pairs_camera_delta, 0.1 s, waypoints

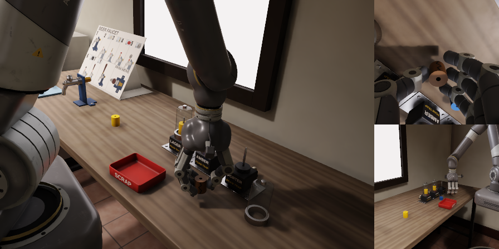R 36 139 716, -6 90 44, -100 -7 1, 25, tips 0 -23 175, 30 19 177, 0 25 179, -30 16 177. Camera 485, 6 -90 -43

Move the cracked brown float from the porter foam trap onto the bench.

position x=-5 y=+17 z=+6 rotation rx=+0.0 ry=+0.0 rz=+0.1 grip=-14 thumb thumb_x=+0 thumb_y=+6 thumb_z=-2 index index_x=+0 index_y=+0 index_z=+0 middle middle_x=+0 middle_y=-10 middle_z=-3 ring ring_x=+0 ring_y=+0 ring_z=+0
